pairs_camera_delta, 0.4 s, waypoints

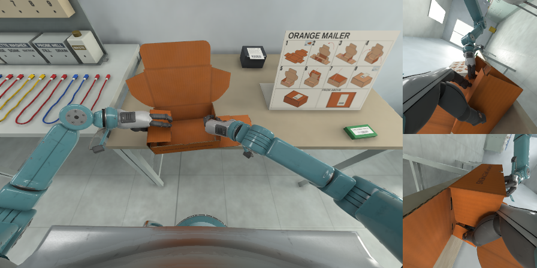R 50 -59 582, -1 -46 89, -100 1 -1, 0, tips 13 39 124, 21 49 125, 4 51 125. L -159 -27 529, 35 14 93, -92 24 31, 75, tips 15 -5 125, 21 -92 128, 4 -98 126. Base. Head 1 57. Camera 500, 0 -55 -84

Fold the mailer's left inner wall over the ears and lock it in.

R: position x=+1 y=+1 z=+2 rotation rx=+0.5 ry=+0.1 rz=-0.1 thumb thumb_x=+8 thumb_y=+39 thumb_z=-22 index index_x=-2 index_y=-24 index_z=-13 middle middle_x=+1 middle_y=-12 middle_z=-7 | L: position x=+3 y=-2 z=-4 rotation rx=+0.2 ry=+3.2 rz=-0.9 grip=-1 thumb thumb_x=+1 thumb_y=-1 thumb_z=+0 index index_x=+0 index_y=-4 index_z=-1 middle middle_x=+0 middle_y=-1 middle_z=+0 | base forward=+0 left=+0 turn_left=+0.0
